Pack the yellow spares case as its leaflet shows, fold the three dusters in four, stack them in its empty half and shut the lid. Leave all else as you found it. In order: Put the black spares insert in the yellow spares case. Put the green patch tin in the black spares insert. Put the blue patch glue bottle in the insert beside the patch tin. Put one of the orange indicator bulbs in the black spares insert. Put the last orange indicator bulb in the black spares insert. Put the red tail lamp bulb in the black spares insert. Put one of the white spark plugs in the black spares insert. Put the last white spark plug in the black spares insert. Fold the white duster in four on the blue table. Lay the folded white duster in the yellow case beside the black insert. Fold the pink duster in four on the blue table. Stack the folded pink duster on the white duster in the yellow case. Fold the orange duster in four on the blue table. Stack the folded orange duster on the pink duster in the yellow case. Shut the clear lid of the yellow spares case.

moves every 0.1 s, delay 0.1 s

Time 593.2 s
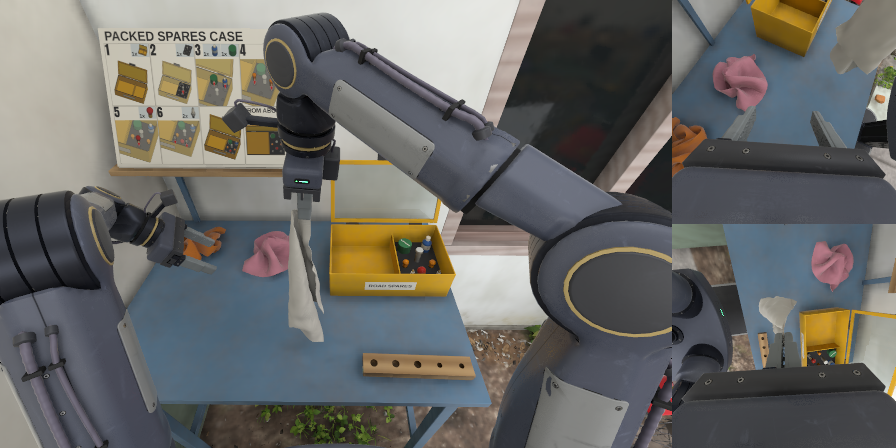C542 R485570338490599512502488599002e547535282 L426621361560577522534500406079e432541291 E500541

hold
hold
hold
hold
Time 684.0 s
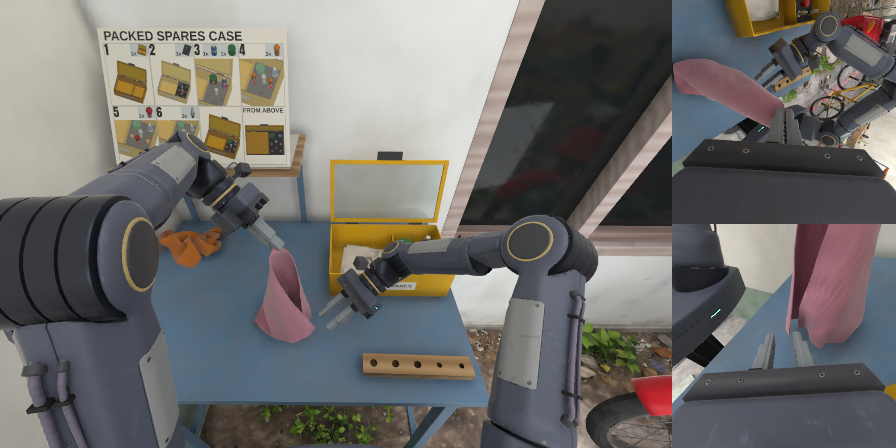C542 R490651336423546456451501587026e573571318 L470598346564573478569432476002e448536284 E500541

hold
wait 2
R497501498
R493503497
R492504497
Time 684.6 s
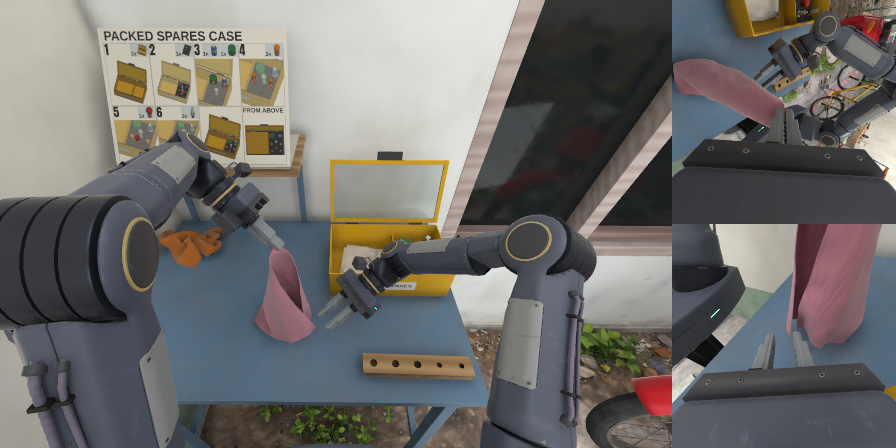C542 R489652336423545456451501587026e573572318 L470598346564573478569432476002e448536284 E500541

R493504498
R492505496
R491505494
R491505493
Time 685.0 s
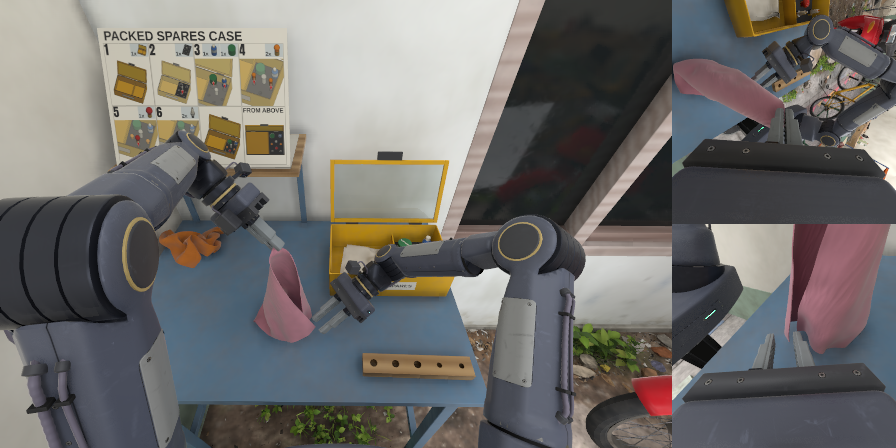C542 R485654335423546456451501587026e571573320 L470598346564573478569432476002e448536284 E500541

R491505493
R490505494
R491504494
R493503495
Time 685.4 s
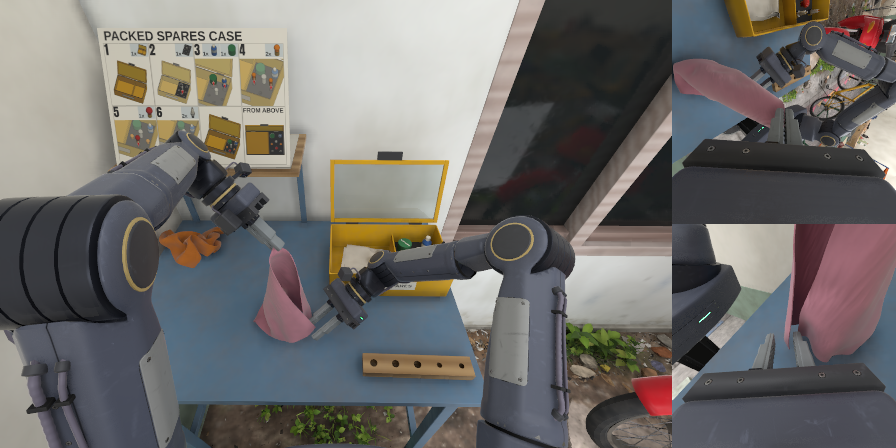C542 R481656332423546456451501587026e569575321 L470598346564573478569432476002e448536284 E500541

R495502497
hold
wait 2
R500499499501500500474
hold
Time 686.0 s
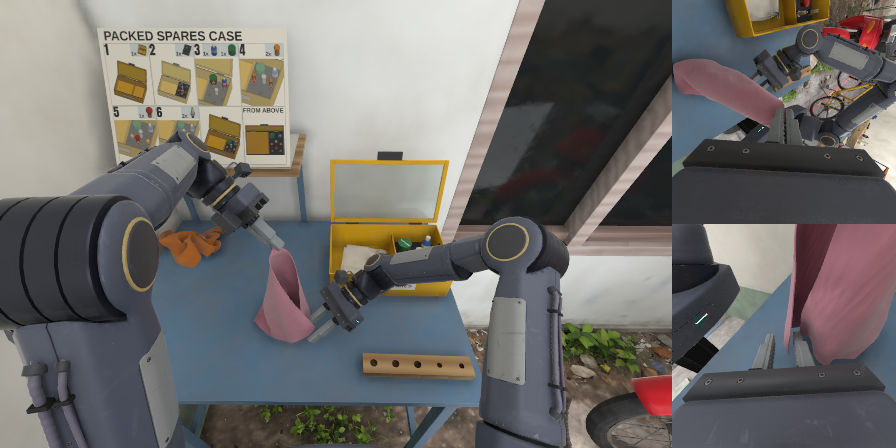C542 R480657332423546456451501587026e569575321 L470598346564573478569432476002e448536284 E500541

hold
hold
R501500499
hold
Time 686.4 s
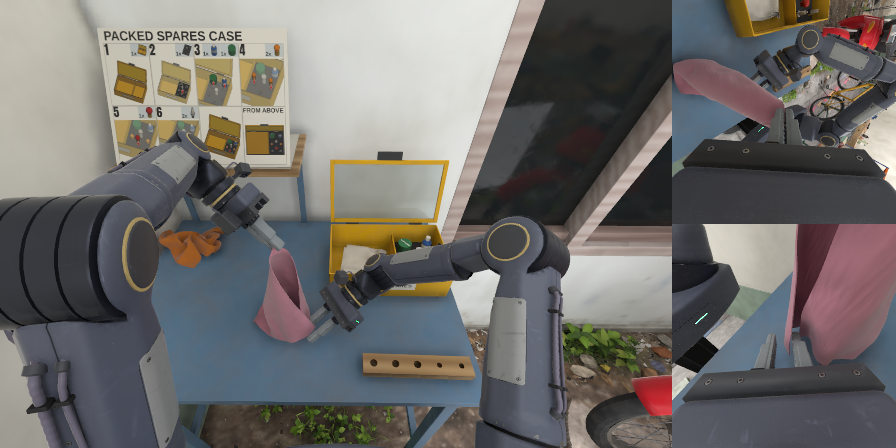C542 R480657332423546456451500587007e569575321 L470598346564573478569432476002e448536284 E500541

hold
hold
hold
hold
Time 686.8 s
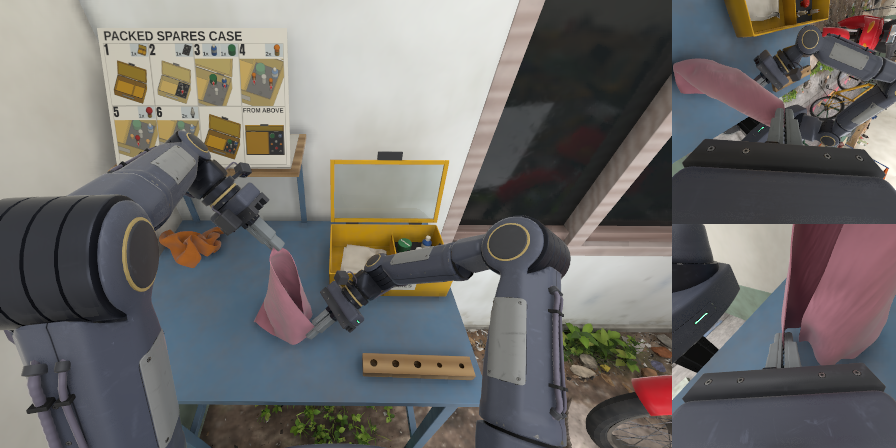C542 R480657332423546456451500587002e569575321 L470598346564573478569432476002e448536284 E500541

hold
R500499499
R500496501500501499500 L497499500499498501500
R501493503501501497500 L492498502497495501500
R501490505502502494500 L487496503495491502500
R502488506502503493500 L485496504494489502500
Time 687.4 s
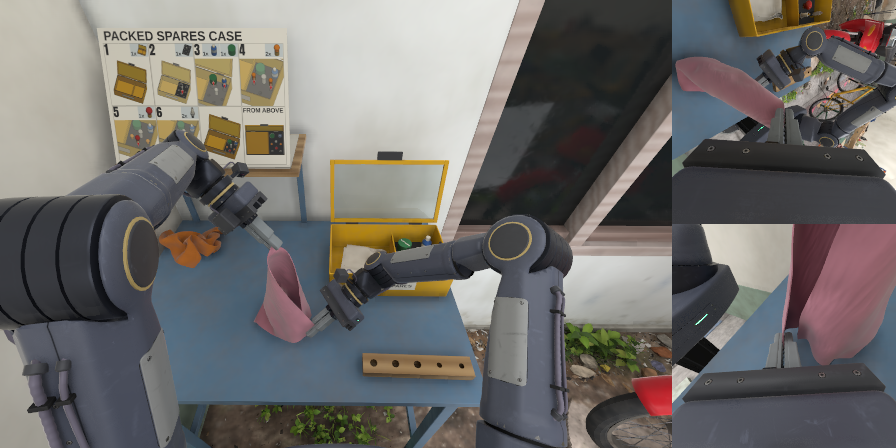C542 R480655333424549458452501588002e568571319 L467598347565573479571432482002e447537285 E500541

R502487506502504492500 L483496504494489502500
R503486507502504492500 L483496504493489503500
R502486507502503492500 L483496504493488503500
R502486508502503492500 L483496505493488503500
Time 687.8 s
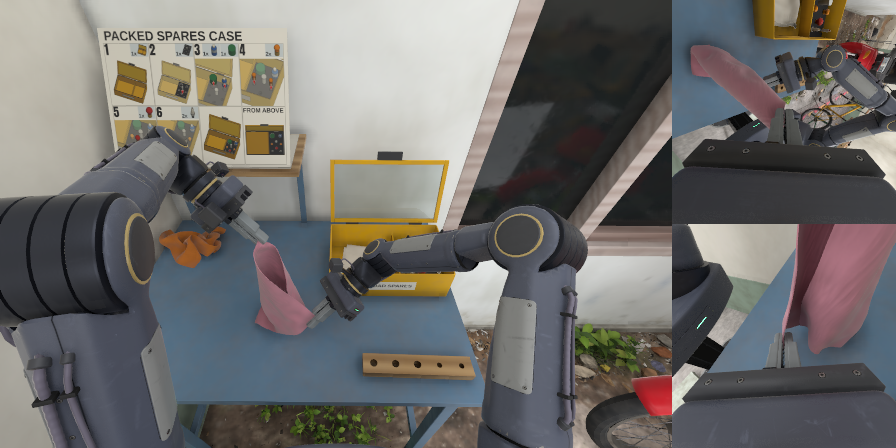C542 R481649336428559463457504590002e565562314 L460596350565574483575434502002e446537286 E500541

R502485508503504492500e487480487 L483496505493488503500
R502483508503504491500e486480486 L483497505493487503500
R501482508502504490500 L483497504493486503500
R500482509502504490500 L483497505492486503500e502505508
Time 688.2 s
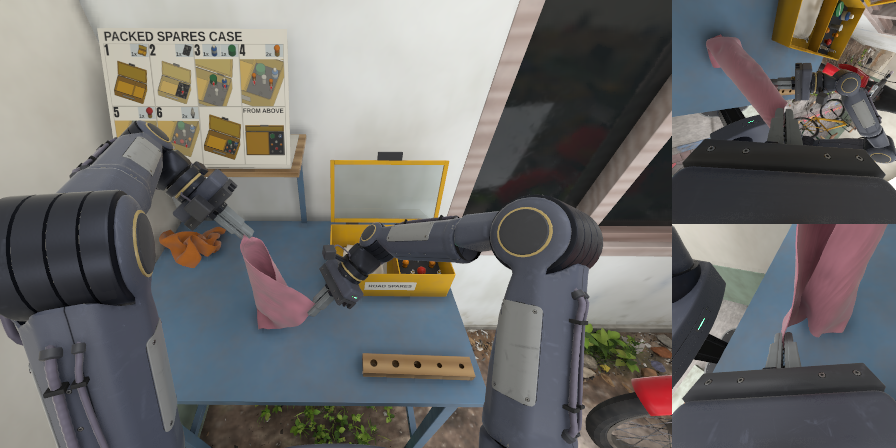C542 R482643340435569469463506593002e559554308 L452595352564575488576439524002e445538288 E500541

R501482509503504491500 L483497505492487503500
R501482509503504491500 L483498505492487503500e494504507
R500482509503504491500 L484498504492486503500e490502503
R499481509503504491500 L483498504492486503500
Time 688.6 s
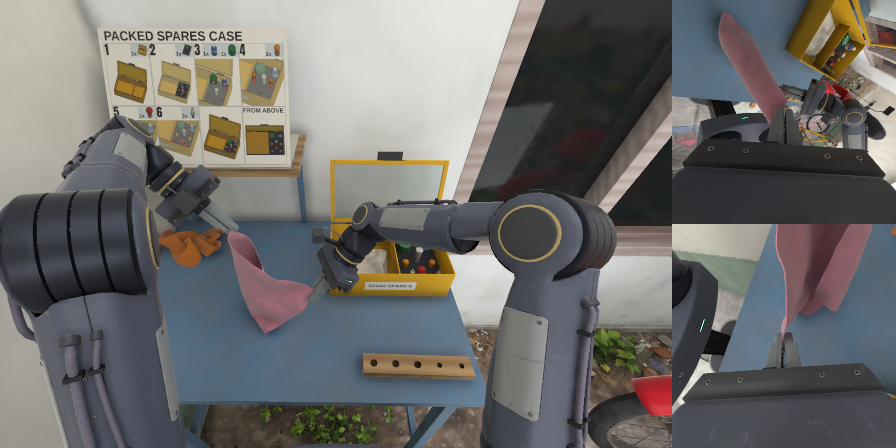C542 R482635344444579476470507595002e554548302 L445594355563577491571447546002e443540291 E500541

R499481509502504491500 L484498505493487503500
R499481510502504491500 L485499505493487503500
R500481510503505491500 L485499505492486503500
R499480509503505490500 L485498504492486503500e495504506
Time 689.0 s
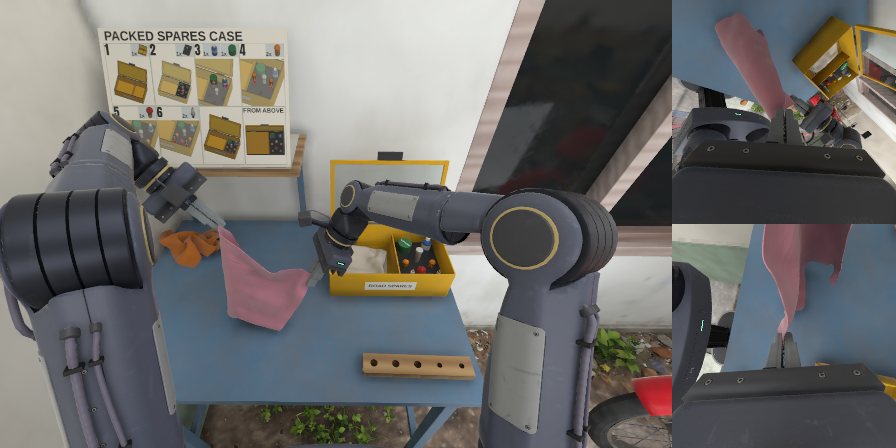C542 R482627349454587482477508597002e549545298 L437594358561579495561457566002e442541294 E500541

R498480508502504490500 L486499504492487503500e492503504
R498480509503504491500 L486499505492486504500e493504505
R498481510503504491500 L486500504493486504500e497505507
R498480509502504491500 L487500504493487503500
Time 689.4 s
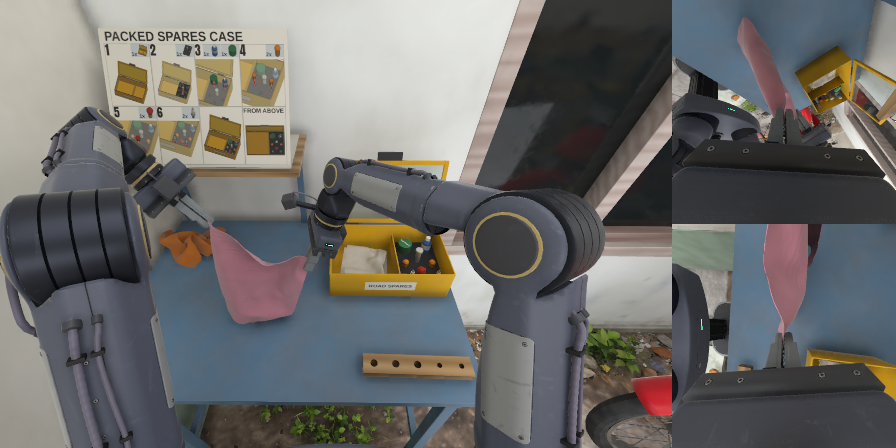C542 R481618354466593489485506599002e542544296 L431593360557582497548469582002e439543296 E500541

R497479509502504491500 L487500504492486503500
R498480510503504491500 L487500504492486503500e495505507
R497480509503504491500 L488500504493487503500e492504505
R496481508502504492500 L490500503493488503500e494504505
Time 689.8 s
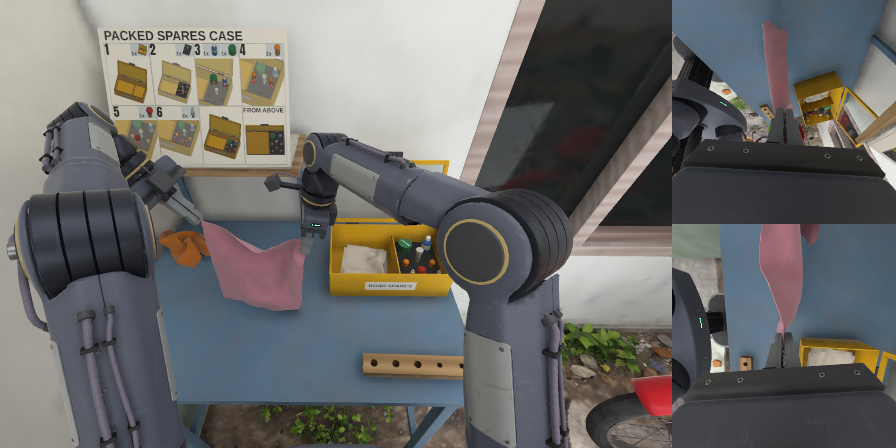C542 R480609358479598494491505600002e534545297 L424594362554584499530482594002e437545298 E500541

R496482508502503492500 L491500503494489503500
R497481509502503492500 L491501504494488503500
R496481509503504492500 L491501504493488503500
R496481508503504492500 L491501503493488502500
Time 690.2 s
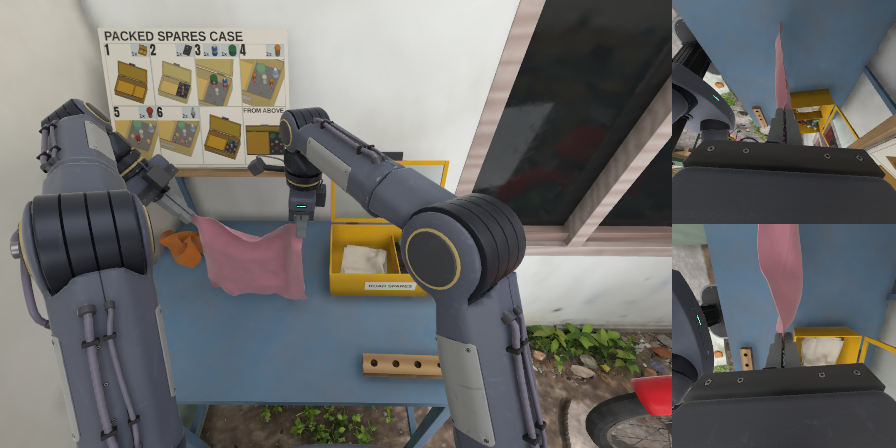C542 R478601362491600497497503600002e525549299 L420595365550587500513492599002e436547301 E500541

R498485506502503494500 L493500502495491502500
R499491503501502496500 L496500500497494502500
L500499499
R501498499 L501499499
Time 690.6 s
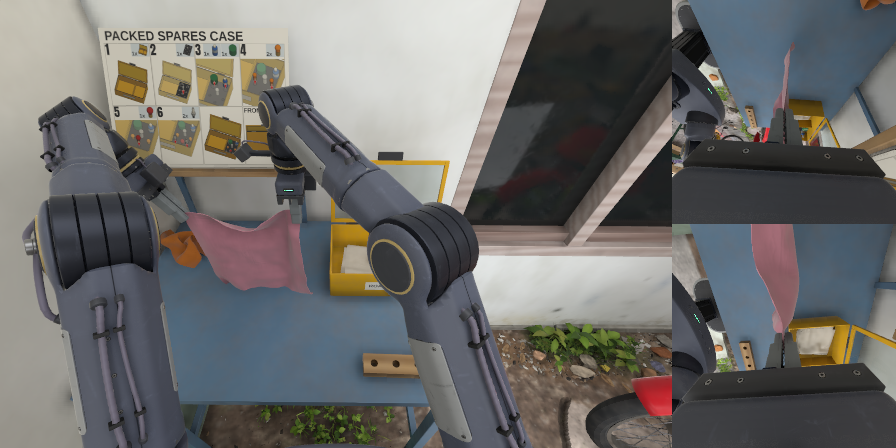C542 R476596365500600500501500600002e520553301 L417595366548588500501500600002e436548302 E500541

hold
L501499499
R501500499
hold
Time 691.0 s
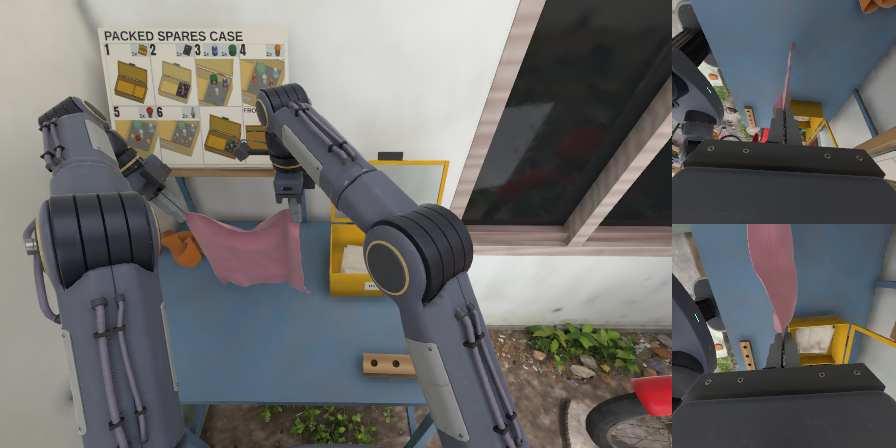C542 R476596365500600500501500600002e520553301 L417595366548588500501499600002e436549303 E500541

L502499499
R502500498 L503498499
hold
hold
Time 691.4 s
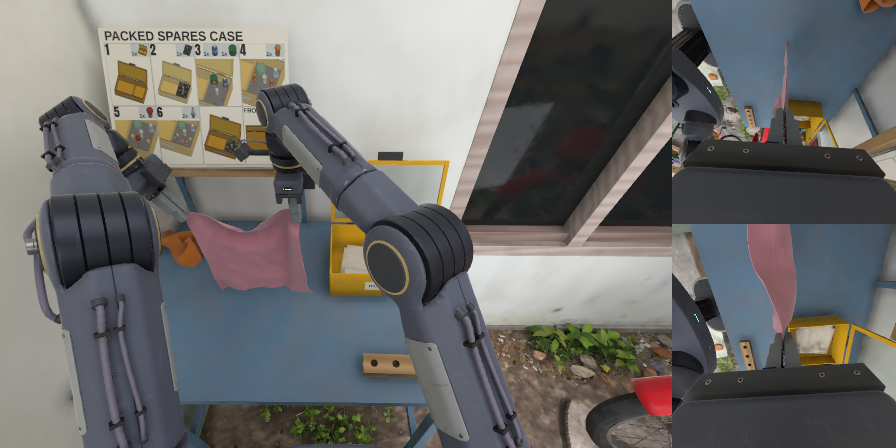C542 R477596365500600500501500600002e520553301 L417595366548588500501499600002e436548303 E500541

hold
hold
hold
hold
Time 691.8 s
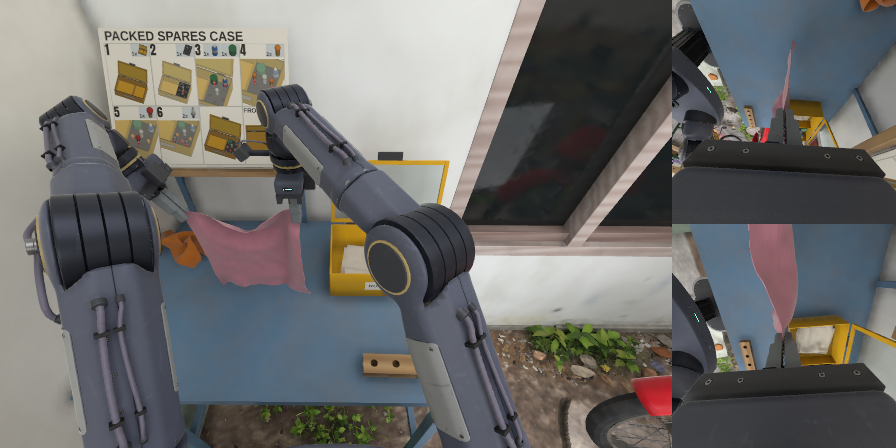C542 R477596365500600500501500600002e520553301 L417595366548588500501499600002e436548303 E500541

hold
hold
hold
hold
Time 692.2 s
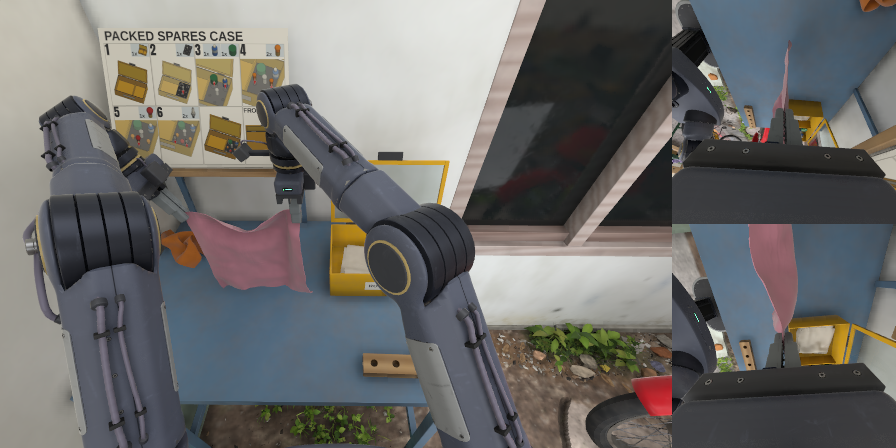C542 R477596365500600500501500600002e520553301 L417595366548588500501499600002e436548303 E500541

hold
hold
hold
hold
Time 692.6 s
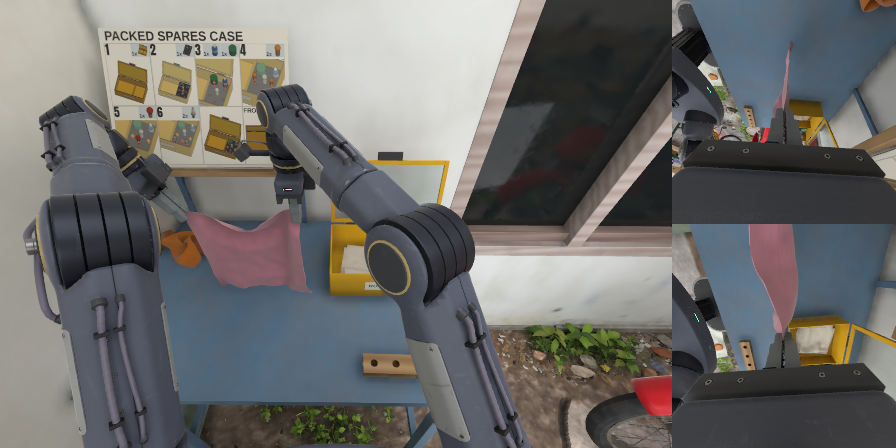C542 R477596365500600500501500600002e520553301 L417595366548588500501499600002e436548303 E500541

hold
hold
R503502497500500501500 L499502496
R505505494500500503500 L497506493
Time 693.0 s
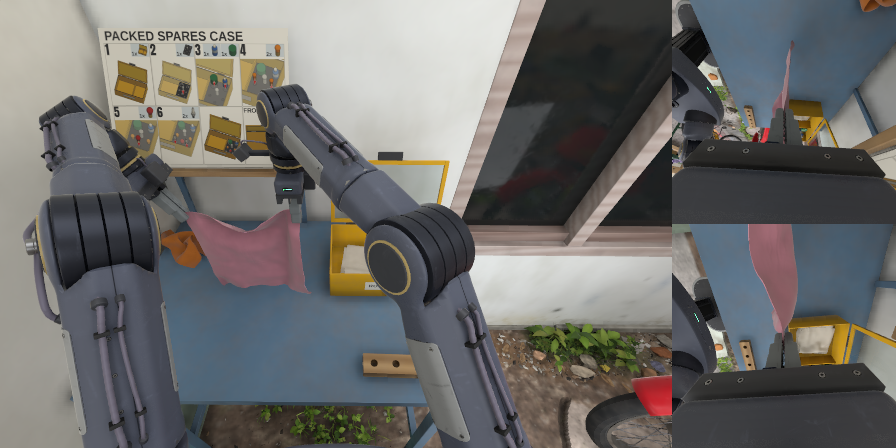C542 R477596365500600500501500600002e521552301 L417595366548588500501499600002e436548302 E500541

R506506493500500504500 L496507492
R506506493500500503500 L497505494
R504504496 L498503496
hold
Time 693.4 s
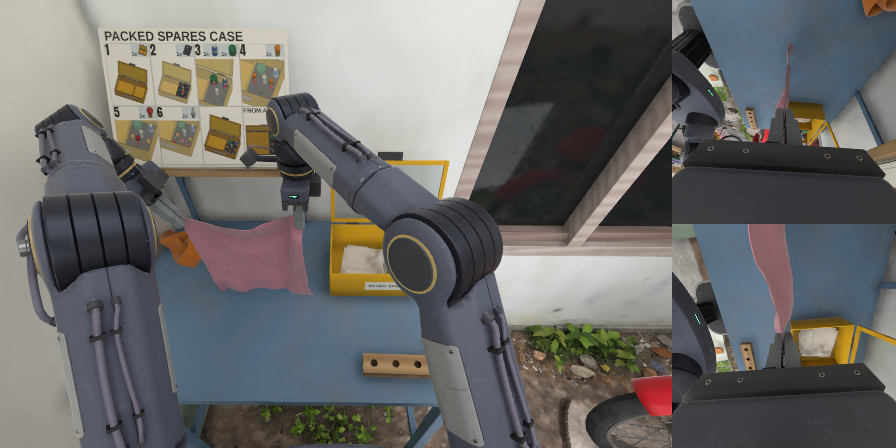C542 R479599363495600500501500600002e525548298 L415598363548588500501499600002e436547301 E500541

hold
L501499499
hold
hold
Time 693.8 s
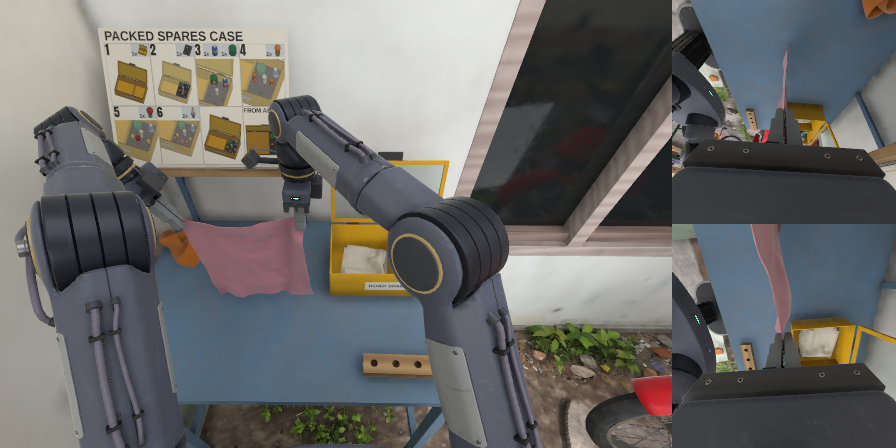C542 R479599363495600499501501600002e525548298 L415598363548588500501499600002e436547301 E500541

hold
hold
hold
hold
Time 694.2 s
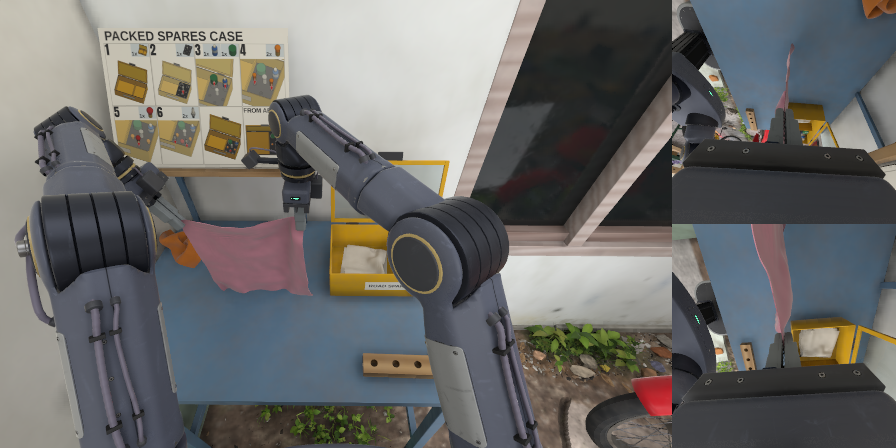C542 R479599363495600499501501600002e525548298 L415598363548588500501499600002e436547301 E500541

hold
hold
hold
hold
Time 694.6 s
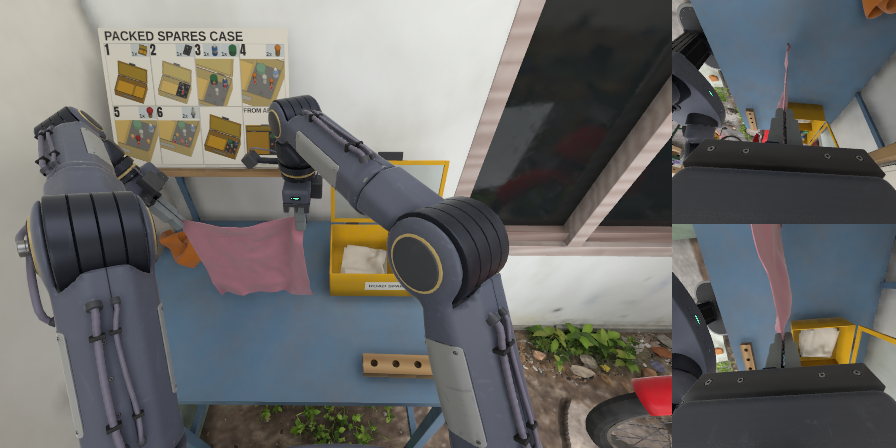C542 R479599363495600499501501600002e525548298 L415598363548588500501499600002e436547301 E500541

hold
hold
hold
hold
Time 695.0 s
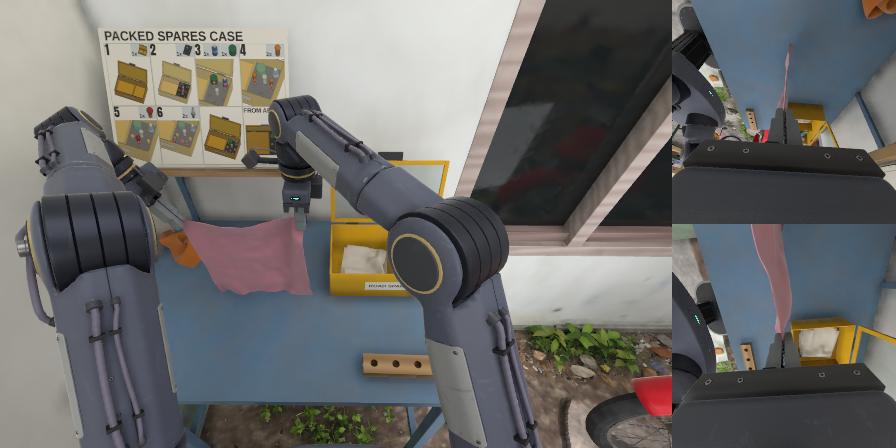C542 R479599363495600499501501600002e525548298 L415598363548588500501499600002e436547301 E500541

hold
hold
hold
hold
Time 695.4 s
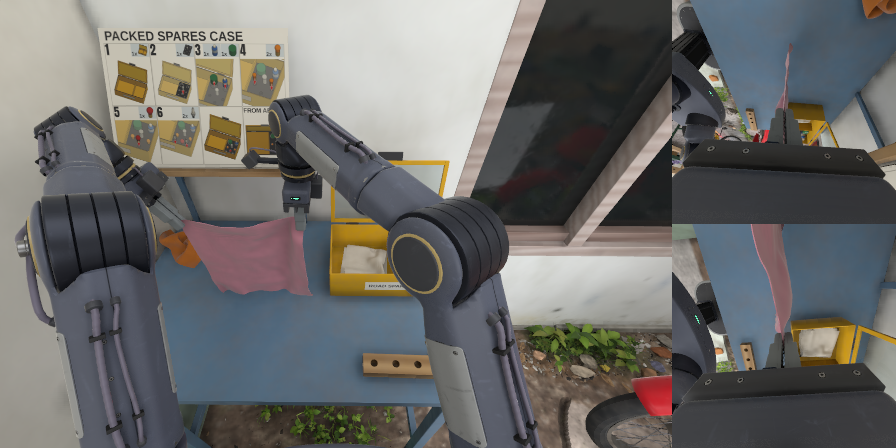C542 R479599363495600499501501600002e525548298 L415598363548588500501499600002e436547301 E500541

hold
hold
hold
hold
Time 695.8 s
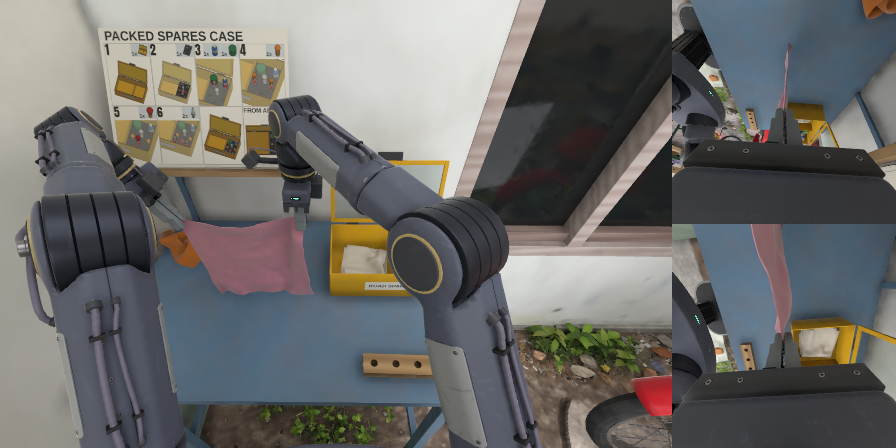C542 R479599363495600499501501600002e525548298 L415598363548588500501499600002e436547301 E500541

hold
hold
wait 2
R501502494 L501502495
R501506490 L501506490499500500500
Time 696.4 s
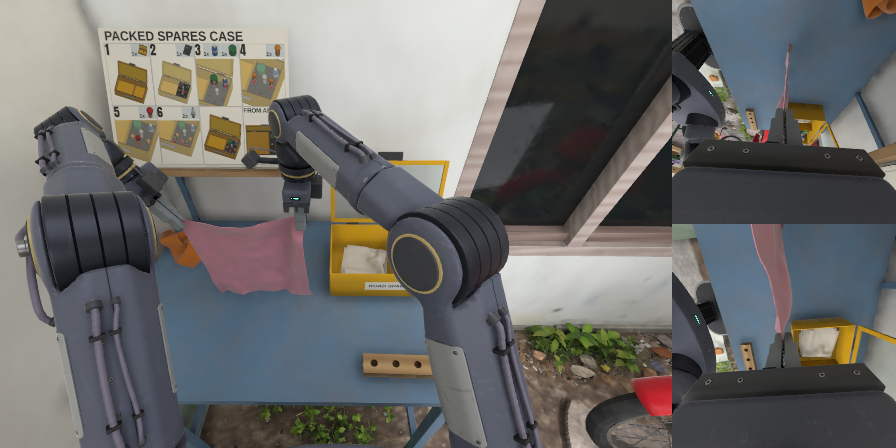C542 R479599362495600499501501600002e526548297 L415598363548588500501499600002e436547301 E500541

R501510485 L501509485
R501513482 L501512483
R501513481500500501500 L501513481
R501513481 L501514481499500500500e505495493
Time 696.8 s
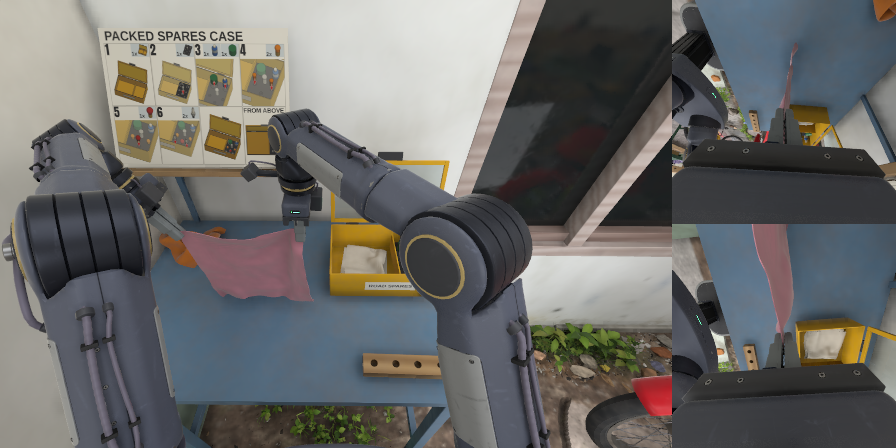C542 R478605356495600500501500600002e529543292 L415603357548588499501500600002e437544296 E500541

R501514481499500500500 L500514481e505496495
R501514481 L500514482
R501514481 L500513481
R501513482 L501513481499500500500
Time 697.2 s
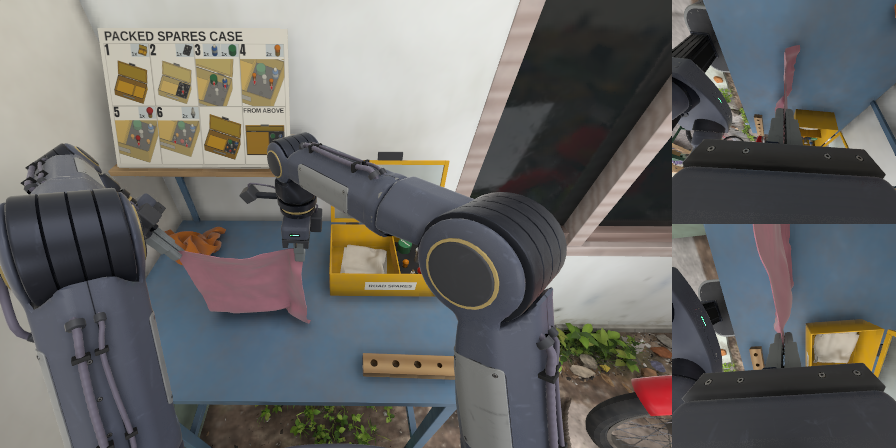C542 R478611348495600499501501600002e531540288 L415610349548588499501501600002e438541293 E500541

R501514481499500500500 L501514481
R501514481 L501514481
R501514481 L500514481499500501500
R502514481 L501513481
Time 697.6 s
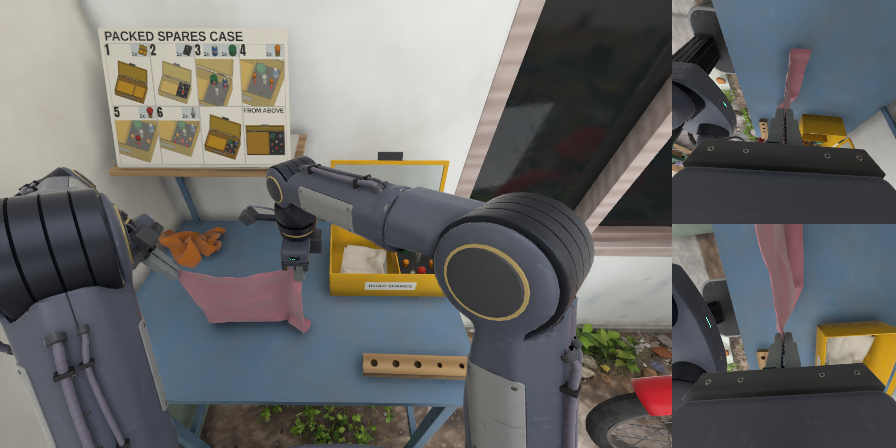C542 R478618340495600498501502600002e533538285 L415617341548588498501502600002e438539289 E500541

R502514481499500501500e500496492 L501513481
R501513481e499497493 L500514481
R501513481 L500514481499500500500
R501514481 L501514481
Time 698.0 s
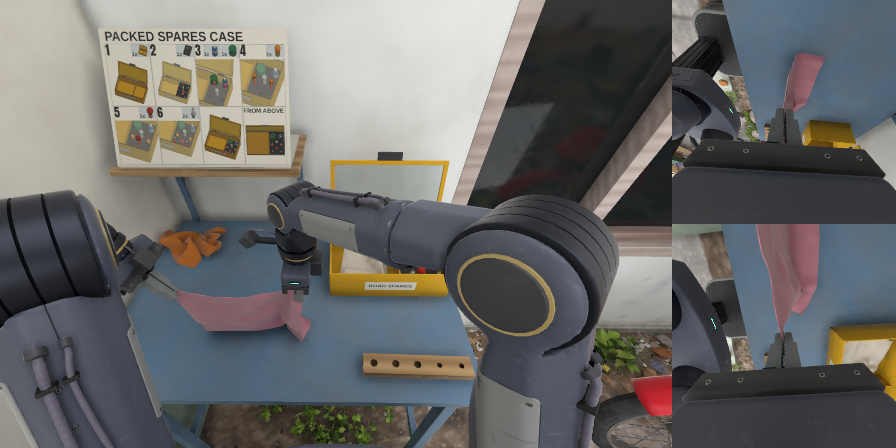C542 R479624332494600497500503600002e534537282 L414623333548588497501503600002e437538286 E500541

R501514482499500500500 L501513482
R501514481 L501513482
R501514481 L500513481499500500500e500500499
R501514481 L500514481
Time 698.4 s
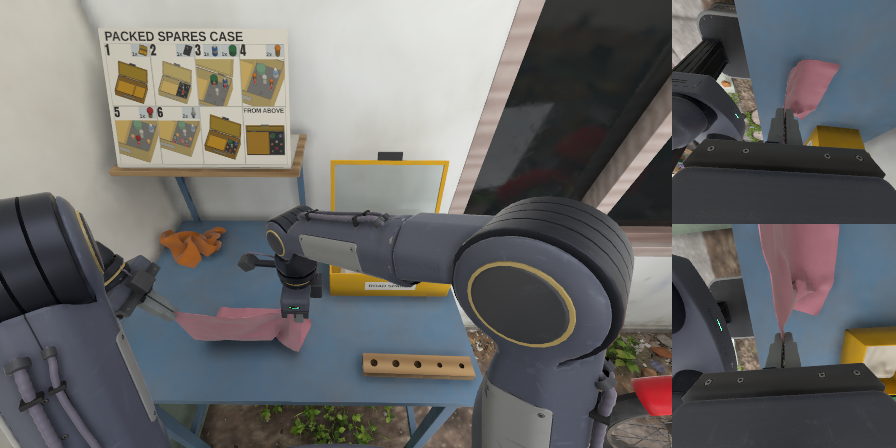C542 R479631324495600496500504600002e534536280 L414630325548588496501503600002e436537284 E500541

R501514481499500500500 L500514481
R501513482 L500513482
R501511485 L501510486
R501506490 L501506491
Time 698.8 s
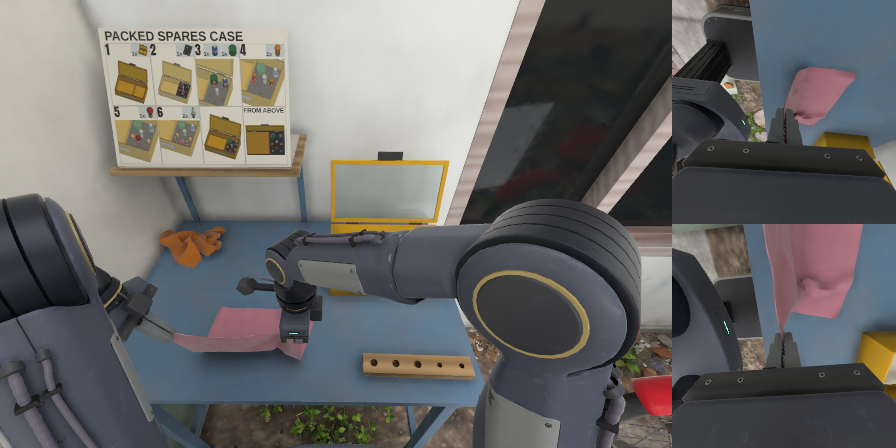C542 R479637317495600495500505600002e533535279 L414636318548587496501504600002e435536283 E500541

R501502495 L501502495499500501500
hold
L501499499
hold
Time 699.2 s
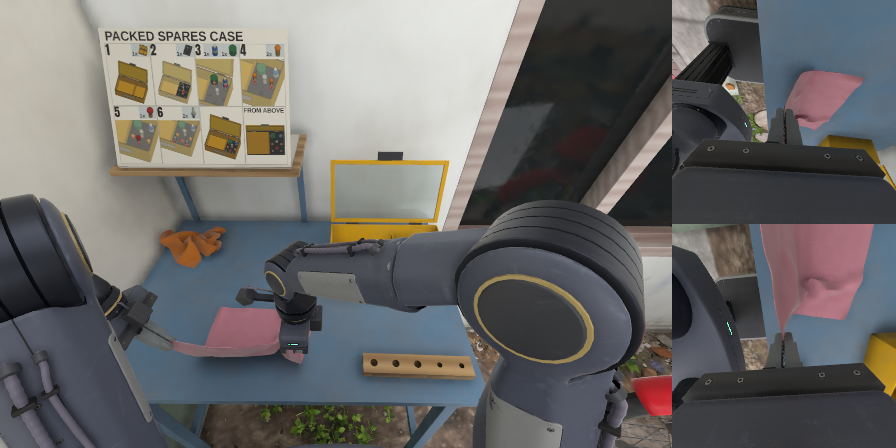C542 R479638315495600495500505600002e533535278 L414637316548588495501505600002e435536283 E500541

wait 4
R501499497 L501499497
R501499495 L501499495
R501499493 L501499493
R501499491 L501498491
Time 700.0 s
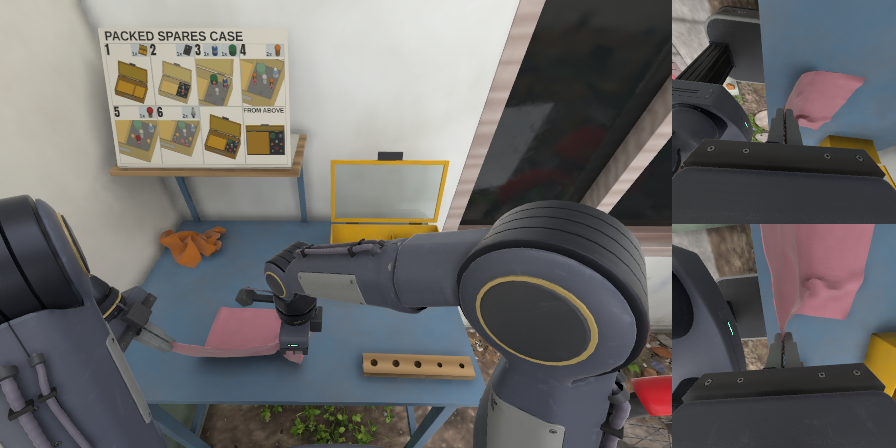C542 R479638314495600495500505600002e534535278 L414637315548588495501505600002e435536281 E500541

R501499490 L501498490
R501499490 L500498490
R500498490 L501498490
R501498490 L501498491
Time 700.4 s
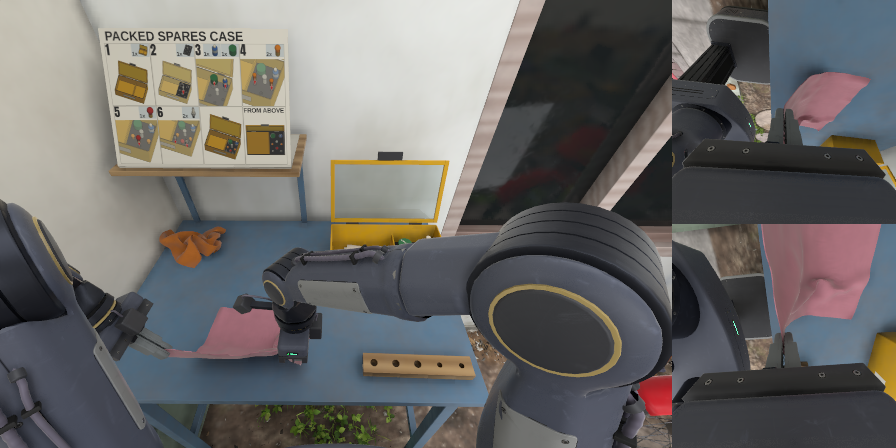C542 R479638310495600495500505600002e534534276 L414637311548588495501505600002e434534277 E500541

R501499490 L501498490
R501499491 L501499490
R501498493 L501499493
R501499495 L501498495
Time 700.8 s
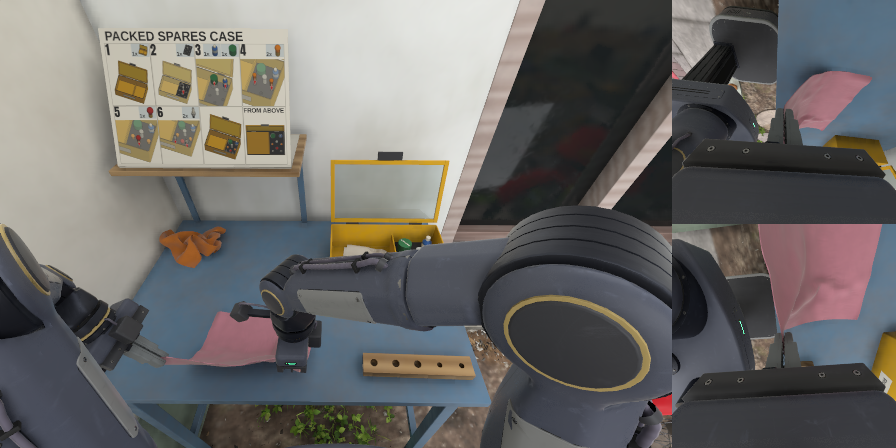C542 R479637307495600495500505600002e535533274 L414636307548588495501505600002e433534274 E500541

hold
hold
hold
R501499499
hold
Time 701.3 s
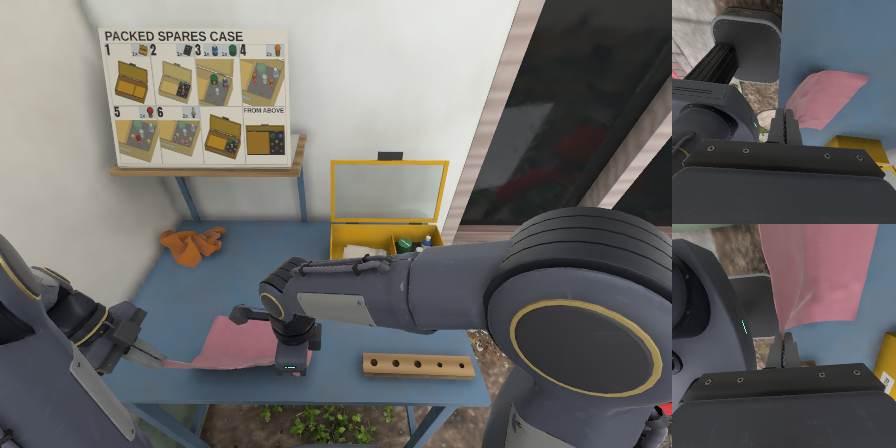C542 R479637306495600495500505600002e535533274 L414636307548588495501505600002e433533273 E500541

hold
L501500500
R501500502499501500500 L501500502
R501501505498501500500 L501501505498500500500
R502503508497500500500 L502502509497500500500
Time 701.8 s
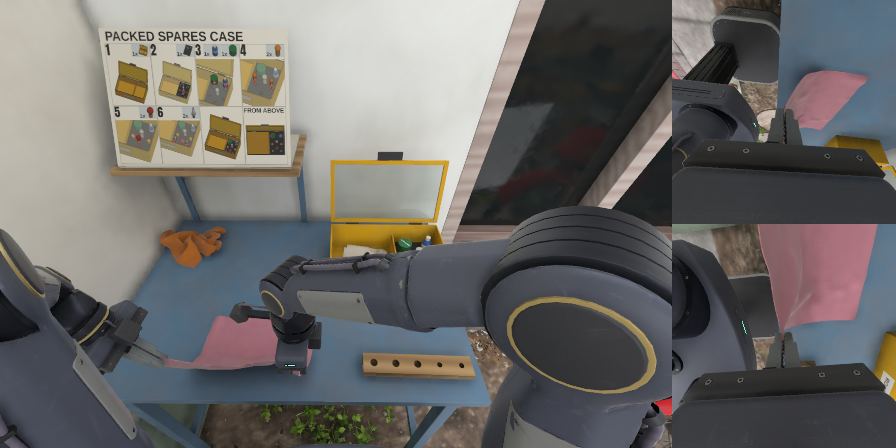C542 R479638307495600493501507600002e535534275 L414637308548588494502506600002e434534276 E500541

R502504511497500500500 L502503512497499500500
R502504512497500500500 L502503513497499500500
R502503511497500500500 L503504513496500500500
R502503511496500501500 L503504513496500500500
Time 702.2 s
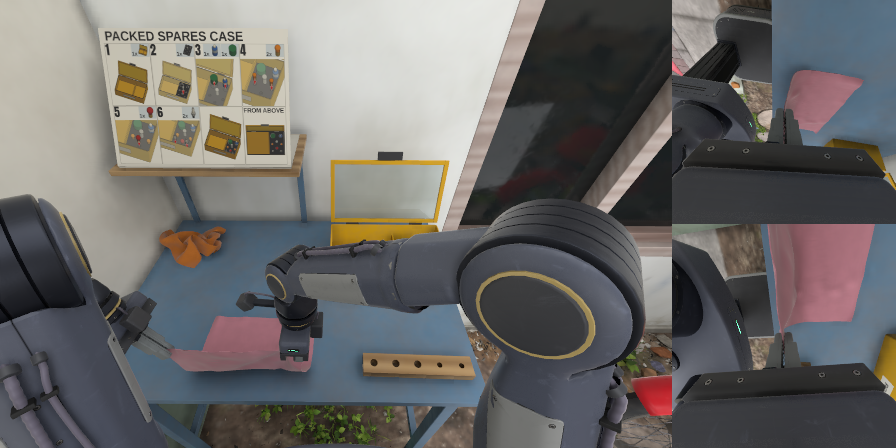C542 R479639312495599488501512599002e534536280 L415638314548587489501512599002e436537285 E500541

R503504513496500501500 L502503514497500500500e506510523
R503505513495500500500 L502504515496500500500
R503506515494500500500 L503506516494500500500
R503507515494500500500 L503507517493500500500
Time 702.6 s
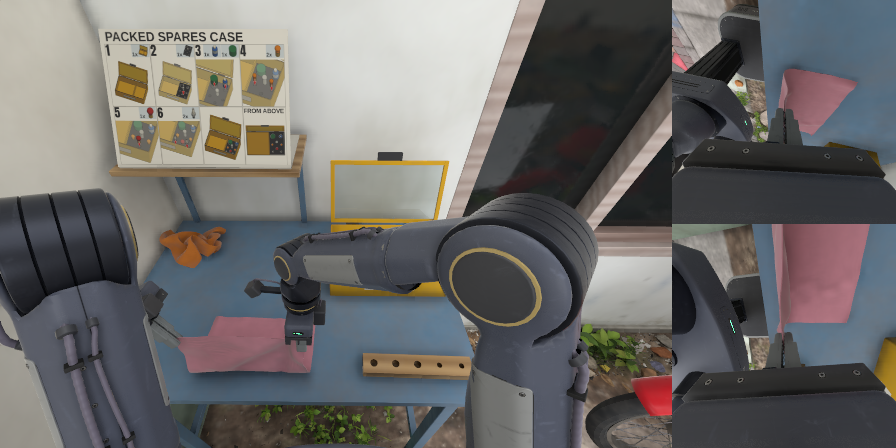C542 R480642319494598481501519598002e532540288 L415641321548586483501519598002e438543295 E500541

R503507515494500500500 L503506517494500500500
R502506515494500500500 L503506516494500500500
R502506515494500500500 L503506517494500500500
R503509514494500500500 L503509516494500500500
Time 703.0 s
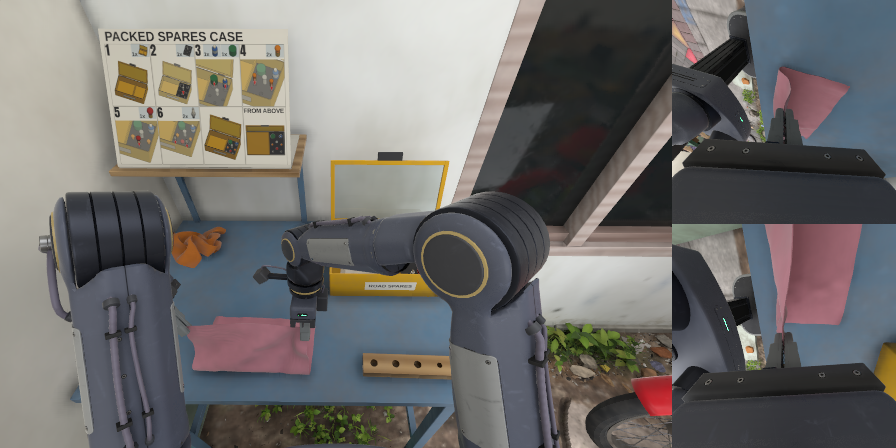C542 R481645326495596472500529596002e530545296 L416644329548584474501529596002e440550305 E500541

R503511511494500500500 L502511513495500500500
R502511510495500500500e492515515 L502511512495500500500
R502511511495500500500 L502511512495499500500
R502511511495500500500 L503511512495500500500
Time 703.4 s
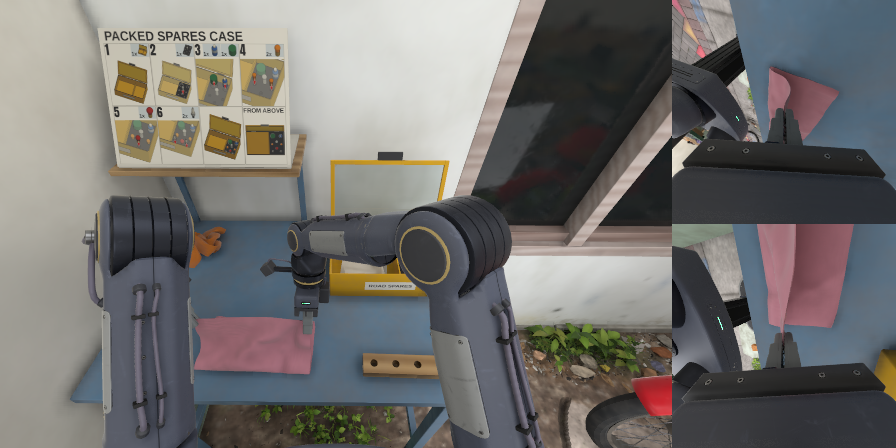C542 R482650331495593463500537593002e528552303 L417649335548581467501537593002e440558313 E500541

R503512510495500500500 L503511512495500501500
R503514509495501500500 L502513511495500501500
R502517508494500500500 L502516510494500500500
R502518508493500501500 L503518509494500500500
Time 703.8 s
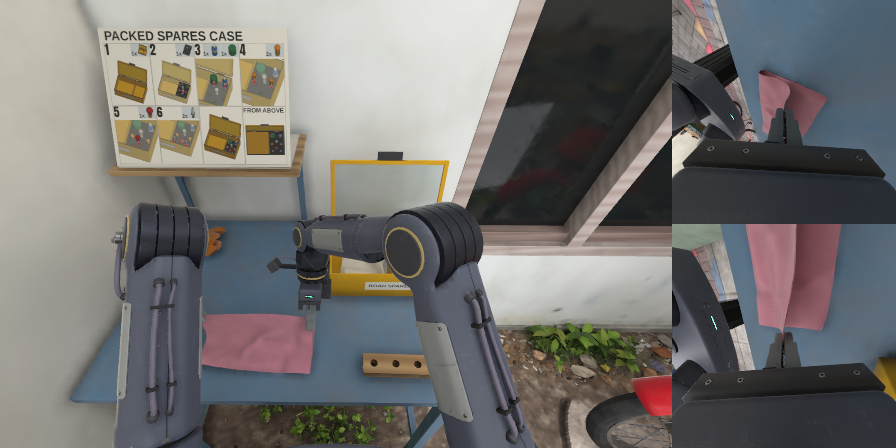C542 R482657336495589456500544590002e526560310 L418655340547579460501545589002e439567320 E500541

R503519508493500500500 L503519509494500500500
R502519507493500500500 L502519508494500500500
R501518505494500500500 L501519506493500500500e498530515
R501512503496500500500 L501512503
